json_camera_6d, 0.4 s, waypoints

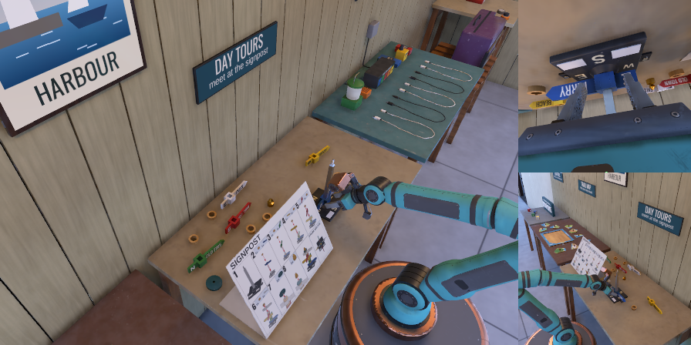R 292 111 1545, -57 21 80, -61 54 -58, 60. Base. Camera 1203, 2 -72 -70
{"arm": {"position": [0.292, 0.111, 1.545], "rotation": [0.553, 0.813, 0.184, -0.608, 0.545, -0.578], "gripper": 0.060}, "base": [0.000, 0.000, 0.000]}

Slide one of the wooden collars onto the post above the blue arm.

{"arm": {"position": [0.331, 0.062, 1.538], "rotation": [0.551, 0.810, 0.199, -0.600, 0.551, -0.580], "gripper": 0.060}, "base": [0.000, 0.000, 0.000]}
